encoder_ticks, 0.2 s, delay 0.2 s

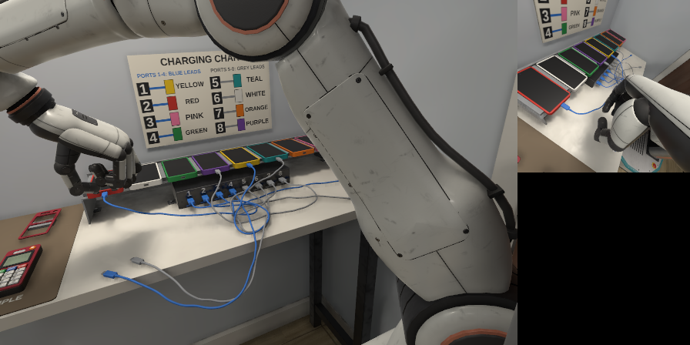R joints -49 26 72 -70 118 96, 543 360 119, 18 12 -98, 15 -99 -9, 3, tips 25 49 155, 25 85 156, 9 61 105, -14 57 94, -30 56 85. Torso joints 310. Base. Camera -71 268 343, 87 -34 -36, -39 -92 -7
1489,2347,2863,1248,3394,3136,3,25,49,155,25,85,156,9,61,105,-14,57,94,-30,56,85,310,0,0,2048

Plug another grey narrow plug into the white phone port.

1426,2133,3167,1296,3182,3216,3,24,48,155,25,84,156,9,62,105,-14,57,94,-30,56,85,310,0,0,2048
